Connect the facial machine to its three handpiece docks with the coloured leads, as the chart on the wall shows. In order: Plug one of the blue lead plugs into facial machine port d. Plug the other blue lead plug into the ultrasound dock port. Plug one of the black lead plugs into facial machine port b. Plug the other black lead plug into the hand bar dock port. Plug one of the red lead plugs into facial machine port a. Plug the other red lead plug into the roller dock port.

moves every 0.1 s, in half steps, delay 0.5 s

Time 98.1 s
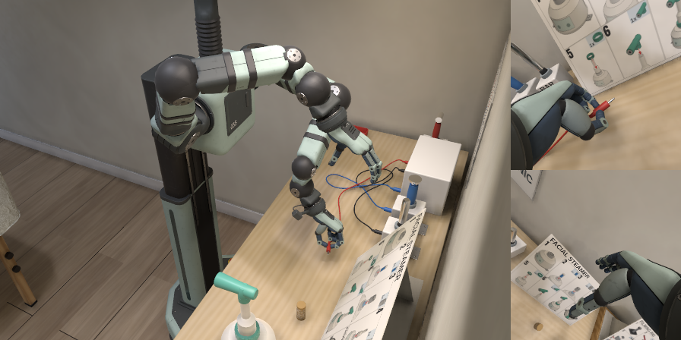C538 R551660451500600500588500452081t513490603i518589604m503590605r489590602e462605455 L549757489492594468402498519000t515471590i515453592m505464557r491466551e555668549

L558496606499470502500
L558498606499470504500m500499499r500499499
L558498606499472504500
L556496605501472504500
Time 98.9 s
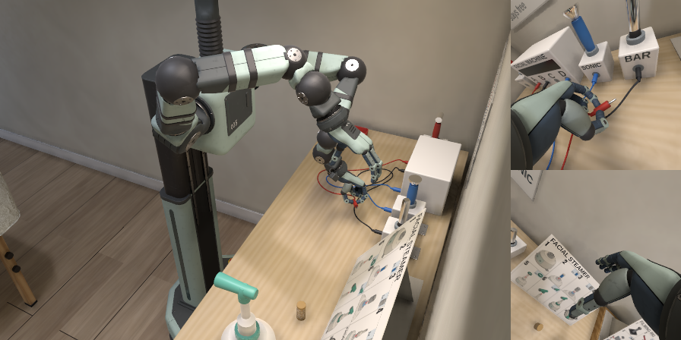C538 R551660451500600500588500452081t513490603i518589604m503590605r489590602e461605455 L575756533502593464403493476001t515472590i518453592m505463552r491464547e570663583

L556496605499470504500
L556496605499470502500
L556498605499472502500
L558496604499472504500
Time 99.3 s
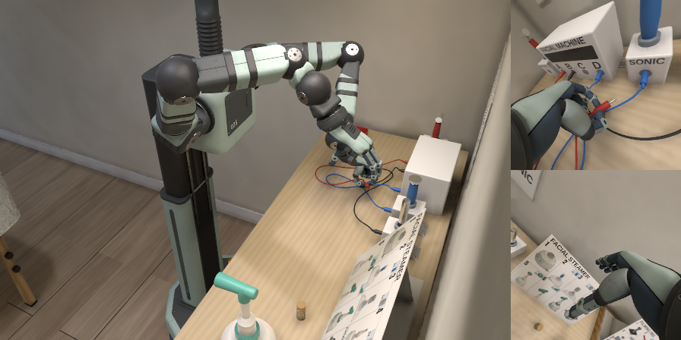C538 R551660451500600500588500452081t513490603i518589604m503590605r489590602e461605455 L588755555507593465410490457001t515472590i518453592m505462552r491464547e570661605

L558496604499472504500e471502558
L556496603499470504500e477506545
L556496603499470502500t502489495i500512492e485504531
L560500600501470503500e493506513
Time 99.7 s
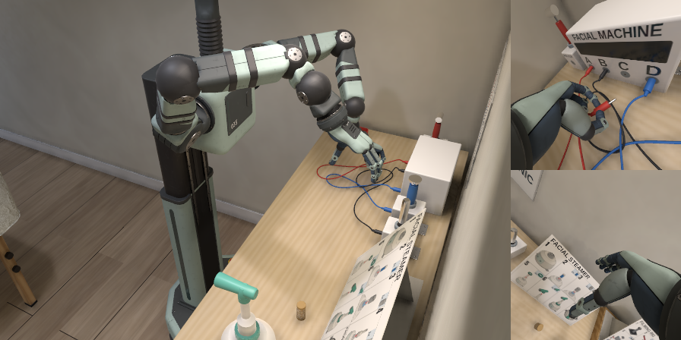C538 R551660451500600500588500452081t513490603i518589604m503590605r489590602e461605455 L601755577512593466422488439001t515472590i518453592m505462552r491464547e565658622

L562516593501472503500
L566530577499476502500
L558538551498482499500t502488494i502512492
L544536526500488500500t502485492i502514490
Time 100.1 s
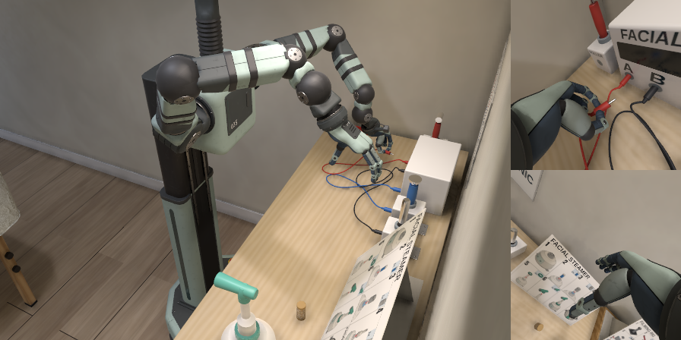C538 R551660452500600500588500452081t513490603i518589604m503590605r489590602e462605455 L614754599517593467437485424001t515472590i517453592m505462552r491464547e560659633

L522522510500494500500t503483490i504516488
L508508503t503481488i505518486
Lt502485492i503515490
Lt501489495i502511493r500500499
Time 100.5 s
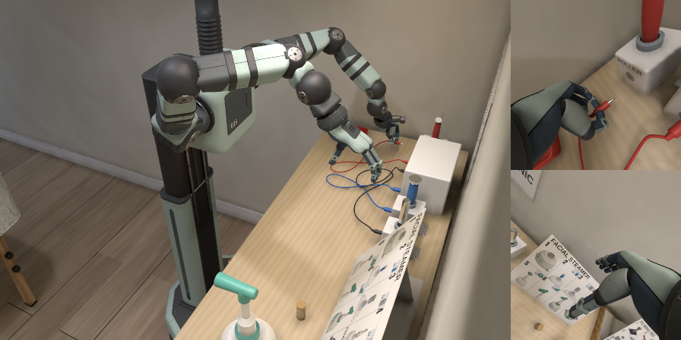C538 R551660452500600500588500452081t513490603i518589604m503590605r489590602e462605454 L628760615520593470452483414001t515472590i516453592m505462552r491464547e562663629

hold
hold
Li501511492r500500501
hold
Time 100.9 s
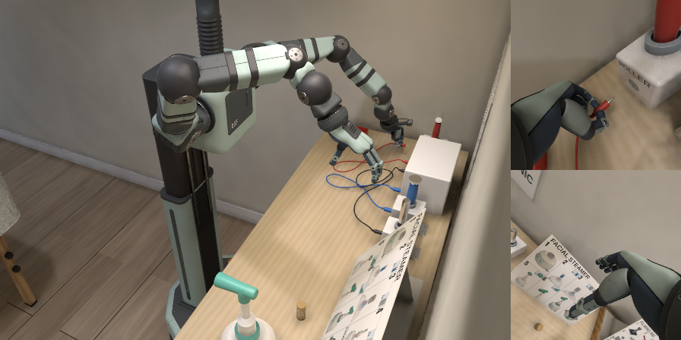C538 R551660451500600500588500452081t513490603i518589604m503590605r489590602e461605454 L632764617521593470454483413001t516472590i515453592m505462552r491464547e564666625

L495496496
hold
hold
hold
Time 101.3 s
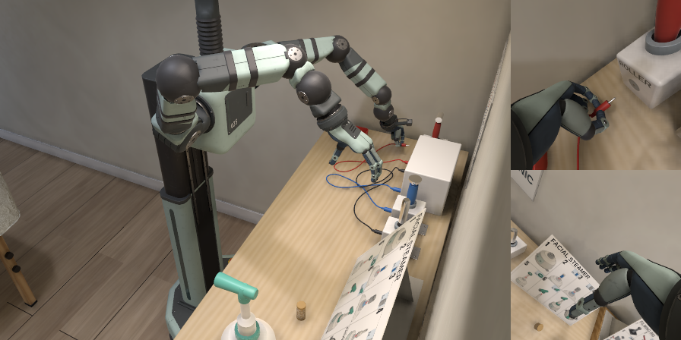C538 R551660451500600500588500452081t513490603i518589604m503590605r489590602e462605454 L632764617521593470454483413001t516472591i517453592m505462552r491464546e564666625

L507498492
L515498486
L519498481
L519496483
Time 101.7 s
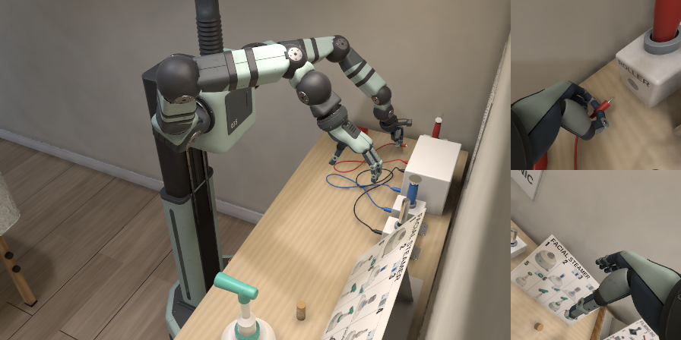C538 R551660451500600500588500452081t513490603i518589604m503590605r489590602e462605454 L631764616521593470454483413001t516472590i515453592m505462552r491463547e564666625

L512496490
L504498495
hold
hold
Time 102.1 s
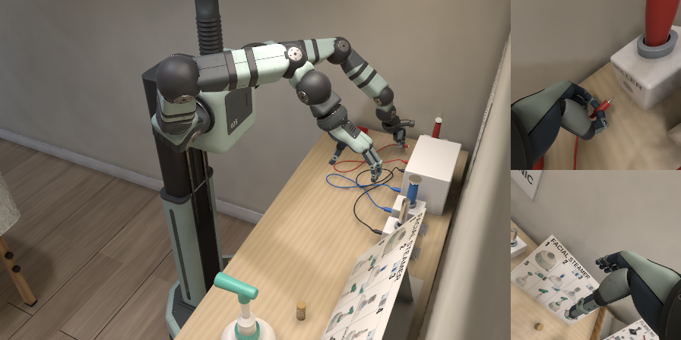C538 R551660451500600500588500452081t513490603i518589604m503590605r489590602e462605454 L634764614521593470454483413001t516472590i515453592m505462552r491463547e565667621

hold
hold
L504496499
L513494498
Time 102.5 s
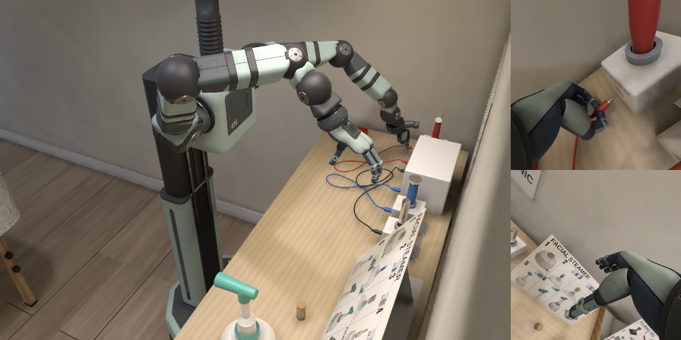C538 R551660451500600500588500452081t513490603i518589604m503590605r489590602e461605454 L636764612521593470454483413001t516472590i515453592m505462552r491463547e566668619

L513496494
L509496493
L506496496
L503498497
L501498496t501488494i503512491
